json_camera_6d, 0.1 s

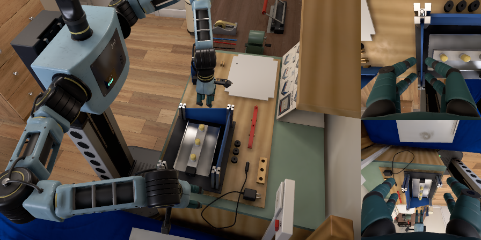R -5 206 761, 14 32 94, -98 -9 18, 100, tips 18 -58 131, 19 58 131, -19 58 131, -19 -58 131. L 103 -75 1101, 10 58 81, -27 80 -54, 16, tips 19 16 131, 19 -16 131, -19 -16 131, -19 16 131. Base. Camera 1793, -9 -60 -79
{"right": {"position": [-0.005, 0.206, 0.761], "rotation": [-0.144, 0.944, -0.296, -0.980, -0.094, 0.177], "gripper": 0.100, "thumb": [0.018, -0.058, 0.131], "index": [0.019, 0.058, 0.131], "middle": [-0.019, 0.058, 0.131], "ring": [-0.019, -0.058, 0.131]}, "left": {"position": [0.103, -0.075, 1.101], "rotation": [0.957, 0.170, -0.237, -0.275, 0.796, -0.540], "gripper": 0.016, "thumb": [0.019, 0.016, 0.131], "index": [0.019, -0.016, 0.131], "middle": [-0.019, -0.016, 0.131], "ring": [-0.019, 0.016, 0.131]}, "base": [0.000, 0.000, 0.000]}

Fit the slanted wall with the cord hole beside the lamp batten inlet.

{"right": {"position": [-0.005, 0.205, 0.760], "rotation": [-0.144, 0.944, -0.297, -0.980, -0.093, 0.178], "gripper": 0.099, "thumb": [0.019, -0.058, 0.131], "index": [0.019, 0.058, 0.131], "middle": [-0.019, 0.058, 0.131], "ring": [-0.019, -0.058, 0.131]}, "left": {"position": [0.103, -0.082, 1.096], "rotation": [0.957, 0.169, -0.237, -0.275, 0.796, -0.540], "gripper": 0.016, "thumb": [0.019, 0.016, 0.131], "index": [0.019, -0.016, 0.131], "middle": [-0.019, -0.017, 0.131], "ring": [-0.019, 0.017, 0.131]}, "base": [0.000, 0.000, 0.000]}
